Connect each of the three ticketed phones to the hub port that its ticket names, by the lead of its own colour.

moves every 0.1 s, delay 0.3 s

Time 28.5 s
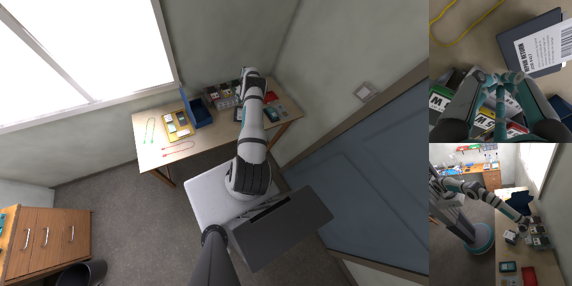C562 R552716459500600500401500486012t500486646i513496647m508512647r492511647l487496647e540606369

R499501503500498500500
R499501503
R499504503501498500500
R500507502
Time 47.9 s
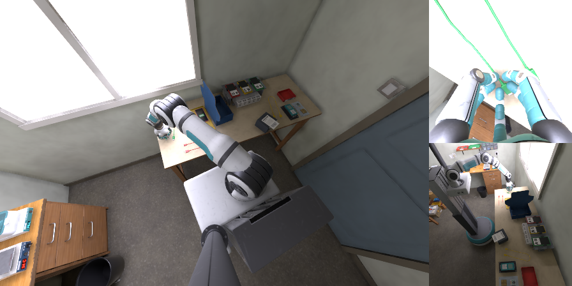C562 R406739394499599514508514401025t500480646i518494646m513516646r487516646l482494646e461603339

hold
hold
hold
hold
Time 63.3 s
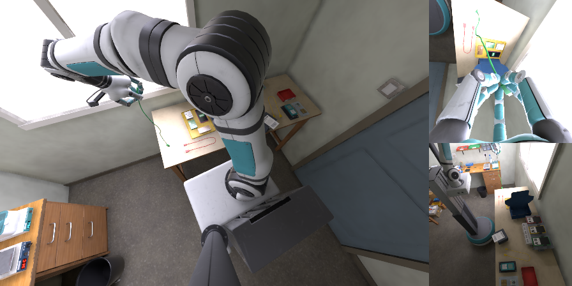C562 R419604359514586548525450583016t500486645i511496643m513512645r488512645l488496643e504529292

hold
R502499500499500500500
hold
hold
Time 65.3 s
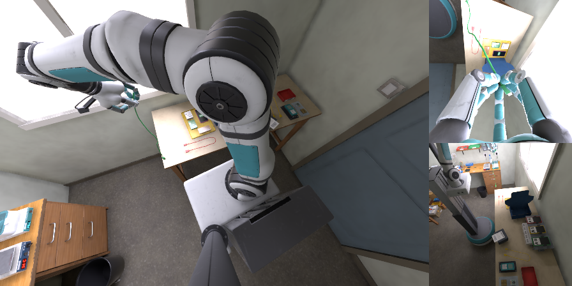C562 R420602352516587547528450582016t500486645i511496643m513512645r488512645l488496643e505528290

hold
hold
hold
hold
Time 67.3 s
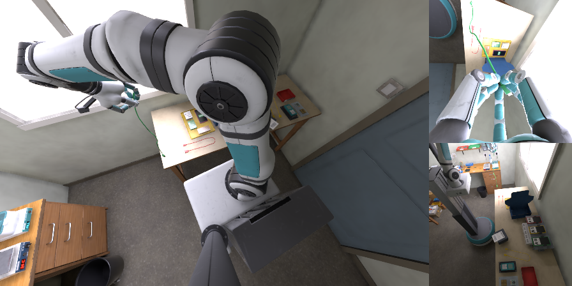C562 R420602352516587547528450582016t500486645i511496643m513512645r488512645l488496643e505528290

B500490500
B500490500
B500490500
B499490500
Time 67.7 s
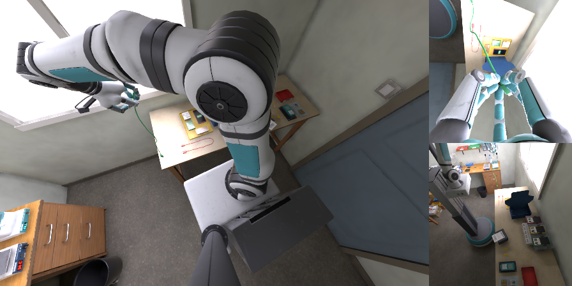C562 R420602352516587547528450582016t500486645i511496643m513512645r488512645l488496643e505528290

B499490500
B499491500
B500492500
B500493500
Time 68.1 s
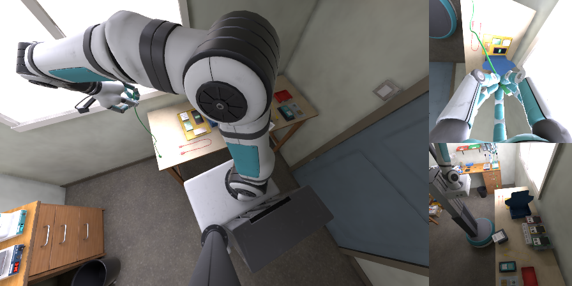C562 R420602352516587547528450582016t500486645i511496643m513512645r488512645l488496643e505529290

B500495500
B500496500
hold
hold
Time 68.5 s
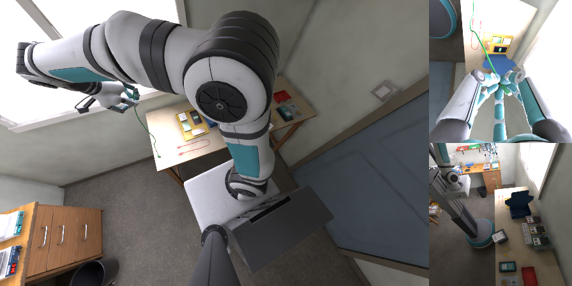C562 R420602352516587547528450582016t500486645i511496643m513512645r488512645l488496643e505529290

B500499500
B500497500
B499496500
B499494500
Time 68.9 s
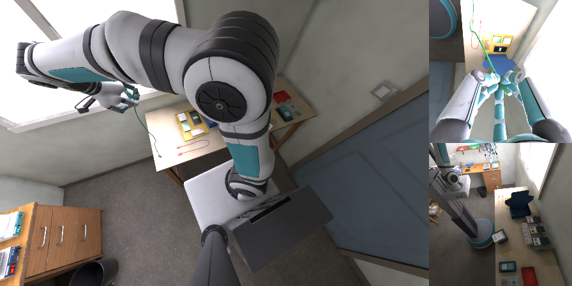C562 R420602352516587547528450582016t500486645i511496643m513512645r488512645l488496643e505529290

B500493500
B500492500
B500491500
B499490500
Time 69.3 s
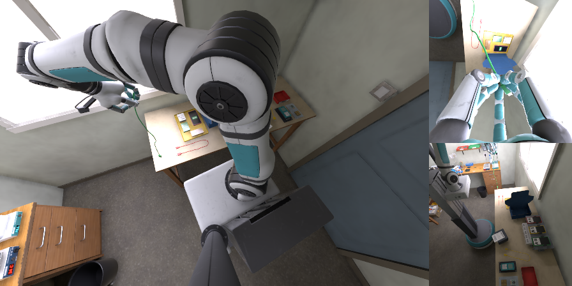C562 R420602352516587547528450582016t500486645i511496643m513512645r488512645l488496643e505528291

B499490500
B499490500
B500490500
B500490500
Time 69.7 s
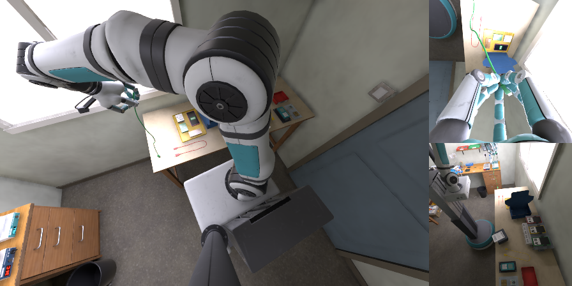C562 R420602352516587547528450582016t500486645i511496643m513512645r488512645l488496643e505528290

B500491500
B499491500
B499492500
B500494500
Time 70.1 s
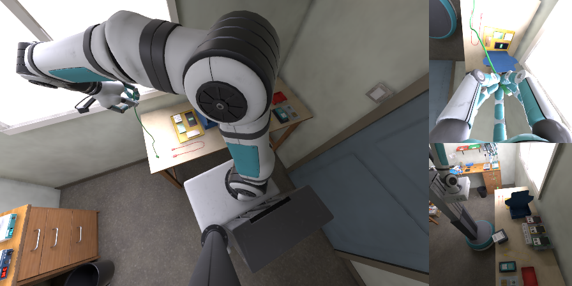C562 R420602352516587547528450582016t500486645i511496643m513512645r488512645l488496643e505528290

B500496500
B500497500
hold
R502499500
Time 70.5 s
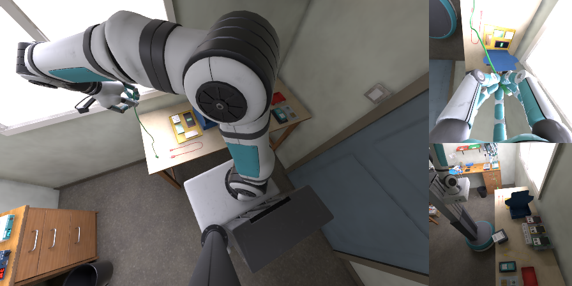C562 R420602352516587547528450582016t500486645i511496643m513512645r488512645l488496643e505529290

B500498500
B500496500
B500495500
B499494500
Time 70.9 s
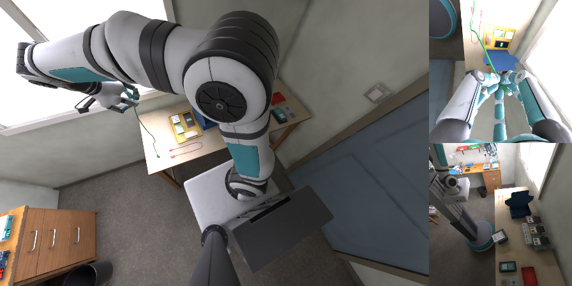C562 R420602352516587547528450582016t500486645i511496643m513512645r488512645l488496643e505529291

B499492500
B499491500
B500491500
B500490500
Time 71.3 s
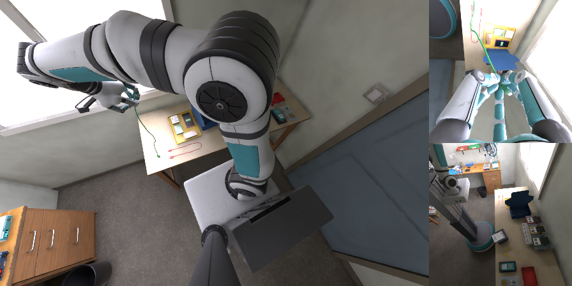C562 R420602352516587547528450582016t500486645i511496643m513512645r488512645l488496643e506528291

B500490500
B499490500
B499490500
B499490500
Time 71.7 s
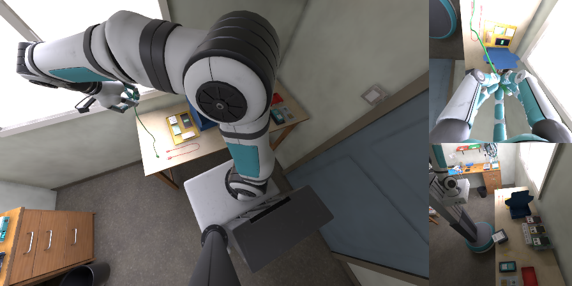C562 R420602352516587547528450582016t500486645i511496643m513512645r488512645l488496643e505529290

B500491500
B500492500
B500493500
B500495500
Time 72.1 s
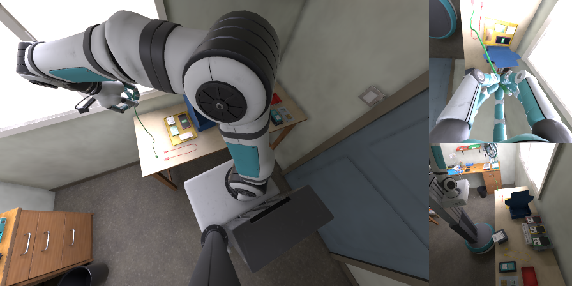C562 R420602352516587547528450582016t500486645i511496643m513512645r488512645l488496643e505529291

B500497500
B500498500
hold
B500499500
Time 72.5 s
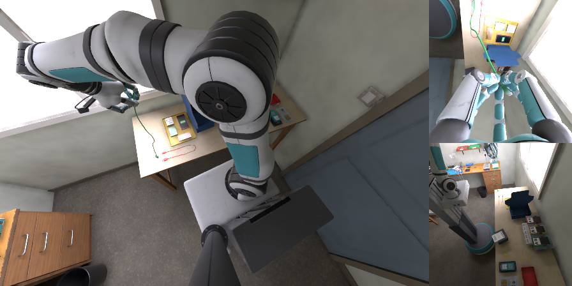C562 R420602352516587547528450582016t500486645i511496643m513512645r488512645l488496643e505529290

B499498500
B499496500
B500495500
B500494500
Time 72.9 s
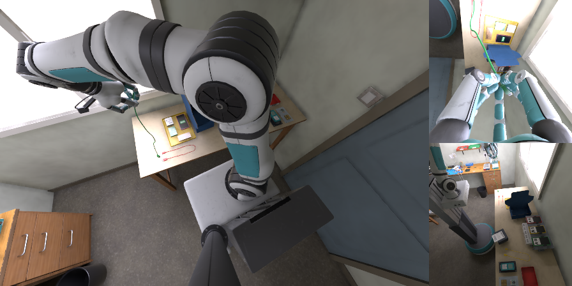C562 R420602352516587547528450582016t500486645i511496643m513512645r488512645l488496643e505529290

B500493500
B500492500
B500492500
B499491500
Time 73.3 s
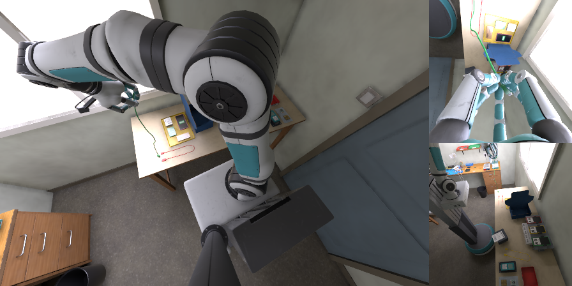C562 R420602352516587547528450582016t500486645i511496643m513512645r488512645l488496643e505528290

B499490500
B499490500
B499490500
B500489500
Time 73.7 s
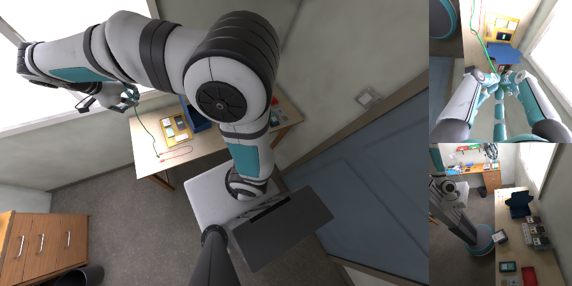C562 R420602352516587547528450582016t500486645i511496643m513512645r488512645l488496643e505528291

B500489500
B500490500
B499490500
B499490500
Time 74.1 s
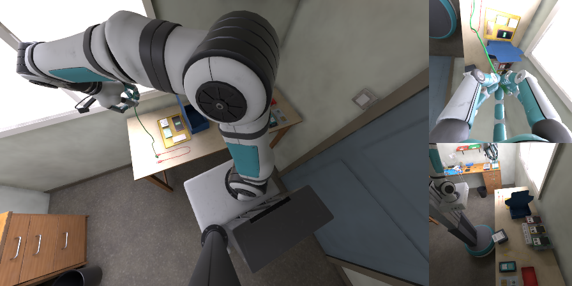C562 R420602352516587547528450582016t500486645i511496643m513512645r488512645l488496643e505529291

B499491500
B500492500
B500493500
B500494500
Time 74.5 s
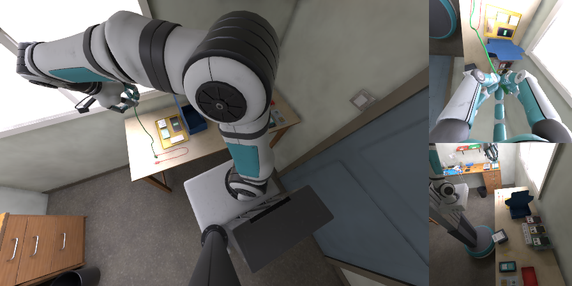C562 R420602352516587547528450582016t500486645i511496643m513512645r488512645l488496643e505529291

B500495500
B500496500
B499497500
hold
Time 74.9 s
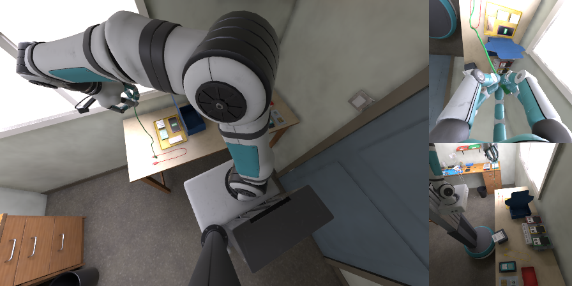C562 R420602352516587547528450582016t500486645i511496643m513512645r488512645l488496643e505529290

hold
B500499500
B500498500
B500496500
